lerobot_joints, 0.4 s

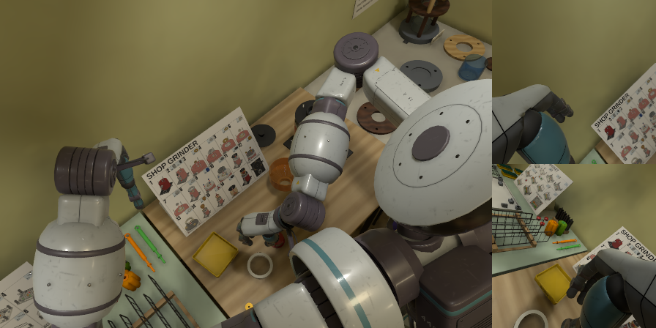R joints 121 2 -105 136 44 -77 96, 338 240 199, 1 0 -100, 67 74 1, 34, tips 22 31 153, 34 85 155, 9 85 155. L joints 33 83 33 124 86 -95 30, 517 480 510, 0 0 -100, -100 0 0, 119, tips 21 14 152, 30 -130 154, 6 -130 154. Torso joints 449. Base. Camera -4 361 1208, 51 -18 -85, -45 -89 -9
{"right_j1.pos": 120.6, "right_j2.pos": 1.9, "right_j3.pos": -105.0, "right_j4.pos": 135.7, "right_j5.pos": 43.9, "right_j6.pos": -77.3, "right_j7.pos": 95.5, "right_grip.pos": 28, "right_thumb_x.pos": 21.8, "right_thumb_y.pos": 30.8, "right_thumb_z.pos": 153.1, "right_index_x.pos": 33.7, "right_index_y.pos": 84.6, "right_index_z.pos": 154.8, "right_middle_x.pos": 8.7, "right_middle_y.pos": 85.0, "right_middle_z.pos": 154.8, "left_j1.pos": 32.5, "left_j2.pos": 82.7, "left_j3.pos": 32.7, "left_j4.pos": 123.9, "left_j5.pos": 85.8, "left_j6.pos": -95.0, "left_j7.pos": 29.8, "left_grip.pos": 100, "left_thumb_x.pos": 21.4, "left_thumb_y.pos": 13.5, "left_thumb_z.pos": 151.9, "left_index_x.pos": 29.9, "left_index_y.pos": -129.6, "left_index_z.pos": 153.6, "left_middle_x.pos": 5.7, "left_middle_y.pos": -130.1, "left_middle_z.pos": 154.5, "t1.pos": 448.9, "forward.pos": 0.0, "left.pos": 0.0, "turn_left.pos": 0.0}

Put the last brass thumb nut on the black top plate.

{"right_j1.pos": 109.3, "right_j2.pos": -3.1, "right_j3.pos": -106.1, "right_j4.pos": 130.0, "right_j5.pos": 37.5, "right_j6.pos": -72.2, "right_j7.pos": 79.0, "right_grip.pos": 28, "right_thumb_x.pos": 21.8, "right_thumb_y.pos": 30.7, "right_thumb_z.pos": 153.1, "right_index_x.pos": 33.8, "right_index_y.pos": 84.9, "right_index_z.pos": 154.5, "right_middle_x.pos": 8.7, "right_middle_y.pos": 85.1, "right_middle_z.pos": 154.7, "left_j1.pos": 32.6, "left_j2.pos": 82.8, "left_j3.pos": 32.8, "left_j4.pos": 123.8, "left_j5.pos": 85.9, "left_j6.pos": -95.0, "left_j7.pos": 29.9, "left_grip.pos": 100, "left_thumb_x.pos": 21.4, "left_thumb_y.pos": 13.5, "left_thumb_z.pos": 151.9, "left_index_x.pos": 29.9, "left_index_y.pos": -129.6, "left_index_z.pos": 153.6, "left_middle_x.pos": 5.7, "left_middle_y.pos": -130.1, "left_middle_z.pos": 154.5, "t1.pos": 447.8, "forward.pos": 0.0, "left.pos": 0.1, "turn_left.pos": 0.0}
